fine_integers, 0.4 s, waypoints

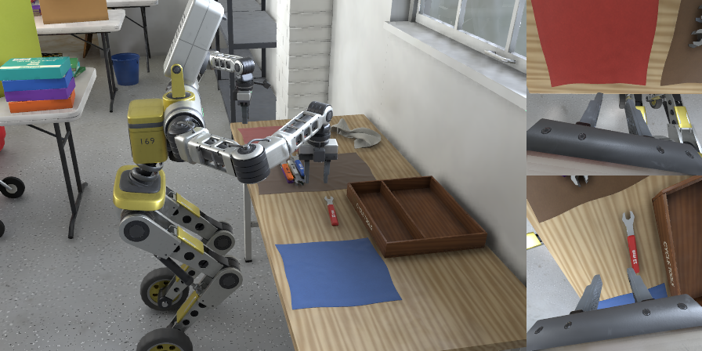R 428 -294 131, 0 1 -100, 99 -14 0, 45. L 288 266 117, 0 0 -100, -22 -97 0, 40. Base. Camera 51 -1626 866, 14 87 -47, 99 -16 0
42772,-29398,13112,-23708,-20548,-47,4503,28834,26555,11711,-31214,3518,-9,3999,0,0,0

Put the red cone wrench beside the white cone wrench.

48615,-29939,4659,-23822,-20484,-47,4503,28836,26557,11712,-31214,3514,-10,3999,-15,3,-1
